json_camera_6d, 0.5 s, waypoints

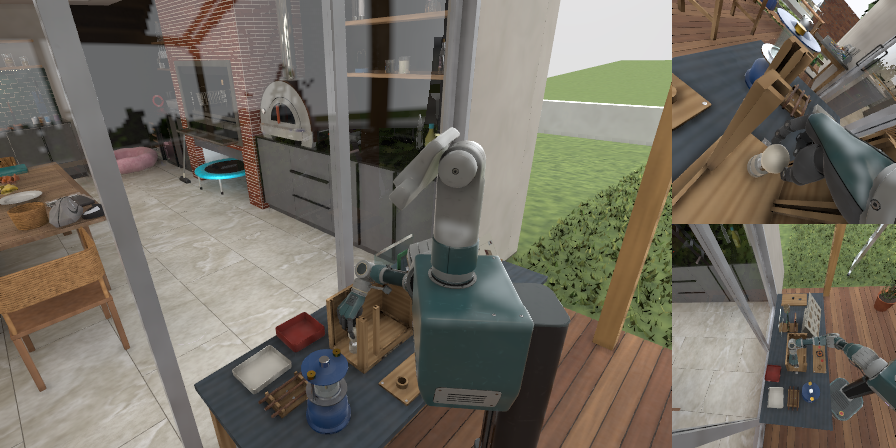R 60 385 1379, 2 91 41, -66 32 -68, 12, tips -2 28 124, 33 66 125, 6 45 70, -10 42 62, -21 40 56. Base. Camera 1803, -5 -90 -43
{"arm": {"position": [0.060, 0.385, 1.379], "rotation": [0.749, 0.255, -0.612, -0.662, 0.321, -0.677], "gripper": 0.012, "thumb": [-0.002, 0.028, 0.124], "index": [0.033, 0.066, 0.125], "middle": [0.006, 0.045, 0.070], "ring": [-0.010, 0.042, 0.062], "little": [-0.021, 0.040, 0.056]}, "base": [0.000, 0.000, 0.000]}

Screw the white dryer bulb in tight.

{"arm": {"position": [0.060, 0.385, 1.380], "rotation": [0.745, 0.261, -0.614, -0.667, 0.318, -0.674], "gripper": 0.006, "thumb": [0.017, 0.036, 0.121], "index": [0.019, 0.055, 0.120], "middle": [0.006, 0.045, 0.069], "ring": [-0.010, 0.042, 0.061], "little": [-0.022, 0.040, 0.056]}, "base": [0.000, -0.001, -0.001]}
